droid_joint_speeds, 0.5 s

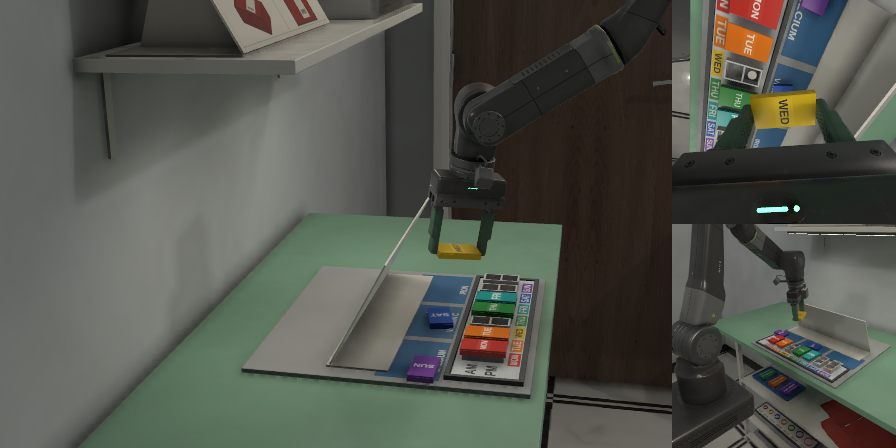R joints -11 26 96 -4 50 79, 523 9 163, 15 -2 -99, 91 40 13, 69. Torso joints 441. Base. Camera 350 1448 645, 24 -93 -29, -97 -24 -3

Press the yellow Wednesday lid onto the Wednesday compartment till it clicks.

[0.07, 0.28, 0.26, 0.11, -0.30, 0.59, 0.45, 0.000, 0.000, 0.000, 0.000]
